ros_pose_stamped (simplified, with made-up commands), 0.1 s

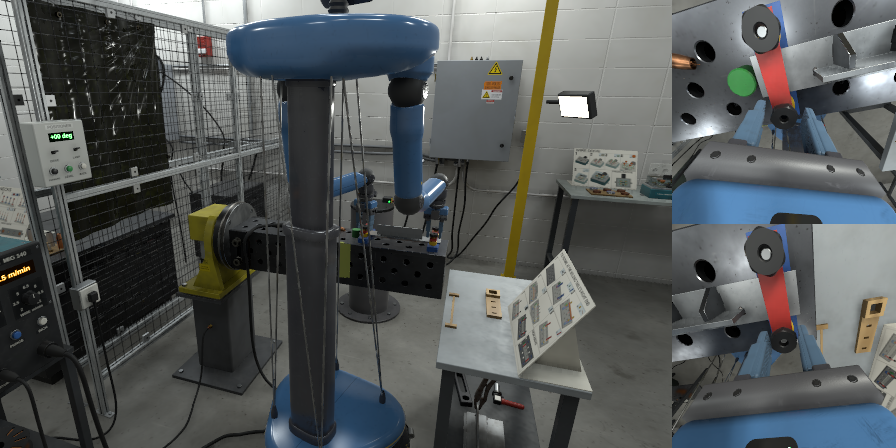R 471 -212 218, 0 0 -100, 25 -97 0, 39. L 398 80 219, 0 0 -100, -16 -99 0, 51. Base. Camera -1107 -709 791, 81 50 -31, 53 -85 1
right_pose: {position: {x: 0.4709, y: -0.2116, z: 0.2185}, orientation: {x: 0.992, y: 0.126, z: -0.001, w: 0.001}}
right_gripper: {position: 0.0385}
left_pose: {position: {x: 0.3985, y: 0.0800, z: 0.2188}, orientation: {x: -0.997, y: 0.081, z: -0.002, w: 0.000}}
left_gripper: {position: 0.0511}
base: {forward: 0.0000, left: 0.0000, turn_left: 0.000}

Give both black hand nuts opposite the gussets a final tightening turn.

right_pose: {position: {x: 0.4710, y: -0.2114, z: 0.2183}, orientation: {x: 0.992, y: 0.123, z: -0.001, w: 0.001}}
right_gripper: {position: 0.0517}
left_pose: {position: {x: 0.3988, y: 0.0799, z: 0.2188}, orientation: {x: -0.997, y: 0.083, z: -0.002, w: 0.000}}
left_gripper: {position: 0.0517}
